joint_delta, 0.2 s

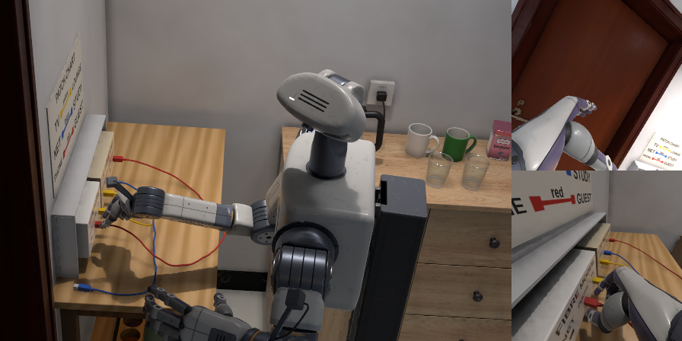R joints 15 18 -18 102 -23 -85 112, 604 -305 108, 61 7 -79, 12 -99 1, 15, tips 15 27 124, 15 70 126, 7 44 66, -10 42 59, -22 41 53. L joints -1 39 92 135 114 -93 61, 249 392 535, 53 -82 -24, -84 -45 -32, 96, tips 15 12 123, 21 -106 124, 4 -106 125, -13 -107 122, -28 -104 102. Torso joints 790. Camera 80 1331 1421, 7 -83 -55, -99 -13 8

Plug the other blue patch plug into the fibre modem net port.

R484474474552459441514503t500498501i500501500m500500505r500499504l501498504 L500499499498499500498500i500500500m500500500
